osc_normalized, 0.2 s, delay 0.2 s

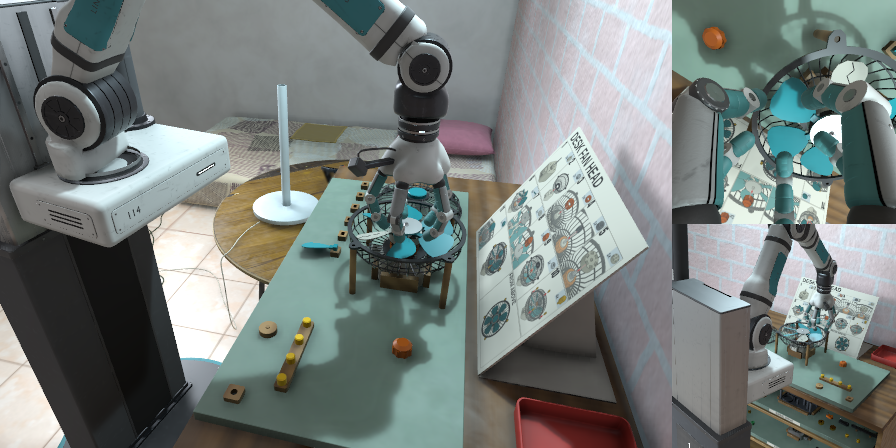R 571 132 175, 0 -1 -100, 8 100 -1, 61, tips 0 -38 146, 37 -12 146, 23 32 146, -22 32 146, -36 -12 146. Base. Camera 731 -505 567, -35 78 -52, 91 41 0

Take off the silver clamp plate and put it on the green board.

[-0.041, 0.127, -0.028, -0.002, -0.005, -0.123, 0.23, 0.000, 0.000, 0.000, 0.000, 0.000, 0.000, 0.000, 0.000, 0.000, 0.000, 0.000, 0.000, 0.000, 0.000, 0.000, 0.000, 0.000, 0.000]
